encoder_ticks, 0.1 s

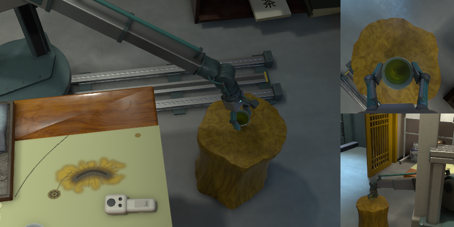R joints -50 68 229 251 -12 -43 -154, 701 713 465, 39 22 -90, 51 -86 0, 68. Torso joints 535. Base. Camera 1402 91 2096, -45 21 -87, 41 91 0
1484,2819,229,251,1906,1556,296,68,535,0,0,2048

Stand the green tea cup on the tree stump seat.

1484,2817,230,252,1906,1557,296,58,535,0,0,2048
